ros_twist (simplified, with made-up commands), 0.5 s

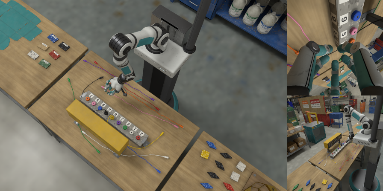R 405 -139 139, 43 -41 -81, 26 -80 54, 28, tips 0 -22 146, 21 -7 147, 13 18 146, -13 18 146, -21 -7 146. Base. Camera 1022 525 1965, -37 -22 -90, -61 79 6

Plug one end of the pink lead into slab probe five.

twist: {linear: {x: -0.022, y: -0.022, z: -0.026}, angular: {x: 0.26, y: -0.41, z: -1.11}}
gripper: {position: 0.028}
thumb: {thumb_x: 0.000, thumb_y: 0.000, thumb_z: 0.000}
index: {index_x: 0.000, index_y: 0.000, index_z: 0.000}
middle: {middle_x: 0.000, middle_y: 0.000, middle_z: 0.000}
ring: {ring_x: 0.000, ring_y: 0.000, ring_z: 0.000}
little: {little_x: 0.000, little_y: 0.000, little_z: 0.000}
cmd_vel: {linear: {x: 0.000, y: 0.000}, angular: {z: 0.000}}
